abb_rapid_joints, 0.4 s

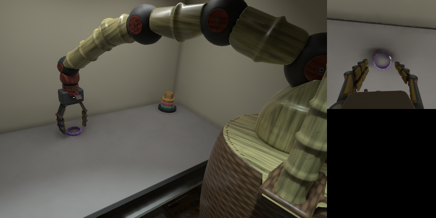R joints -15 74 14 36 0 55 15, 814 210 901, -1 0 -100, 0 -100 0, 87. Torso joints 431. Base. Camera -41 551 1432, 61 -67 -43, -69 -71 11
MoveAbsJ [-14.8,74.4,14.4,35.8,0.3,55.2,15.0], vmax, fine, tool0;
g_MoveTo 86.8;
Set_torso [431.5];
Set_base [0.0,0.0,0.0];

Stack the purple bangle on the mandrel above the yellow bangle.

MoveAbsJ [-15.0,75.1,14.1,35.2,0.6,55.1,14.9], vmax, fine, tool0;
Set_base [0.2,0.2,0.0];
